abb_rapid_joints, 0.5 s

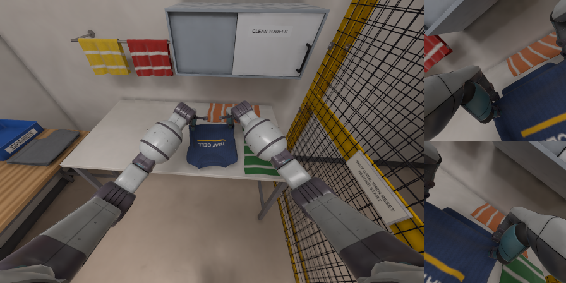R joints 49 19 -36 80 14 -63 31, 866 -112 147, 17 1 -98, 98 5 17, 8, tips 22 34 154, 30 62 155, 3 62 155. L joints 47 18 -35 83 8 -67 37, 854 118 147, 17 2 -98, -98 -6 -17, 7, tips 20 -33 154, 30 -59 154, 4 -62 155. Torso joints 562. Base. Head 0 46. Camera 117 0 764, 69 0 -72, 0 -100 0
T_ROB_R: MoveAbsJ [48.9,18.7,-36.3,80.0,14.2,-62.8,30.6], vmax, fine, tool0;
T_ROB_R: g_MoveTo 8.1;
T_ROB_R: Set_thumb [21.7,33.8,153.9];
T_ROB_R: Set_index [30.0,62.4,154.9];
T_ROB_R: Set_middle [3.5,62.1,155.3];
T_ROB_L: MoveAbsJ [47.1,17.9,-35.3,82.6,7.9,-67.3,37.0], vmax, fine, tool0;
T_ROB_L: g_MoveTo 7.0;
T_ROB_L: Set_thumb [19.8,-33.2,153.6];
T_ROB_L: Set_index [30.4,-59.2,153.8];
T_ROB_L: Set_middle [3.8,-62.1,155.2];
Set_torso [562.2];
Set_base [0.0,0.0,0.0];
Set_head [-0.1,46.0];

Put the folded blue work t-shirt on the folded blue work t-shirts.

T_ROB_R: MoveAbsJ [53.9,13.9,-37.1,63.6,18.0,-58.8,25.6], vmax, fine, tool0;
T_ROB_R: g_MoveTo 0.0;
T_ROB_R: Set_thumb [25.3,72.5,139.8];
T_ROB_R: Set_index [28.2,39.5,143.9];
T_ROB_R: Set_middle [6.7,50.5,148.6];
T_ROB_L: MoveAbsJ [51.8,13.8,-35.5,67.1,11.8,-62.9,32.8], vmax, fine, tool0;
T_ROB_L: g_MoveTo 0.0;
T_ROB_L: Set_thumb [24.8,-71.6,140.3];
T_ROB_L: Set_index [27.9,-38.6,144.1];
T_ROB_L: Set_middle [6.8,-50.3,148.9];
Set_base [0.1,0.0,0.0];
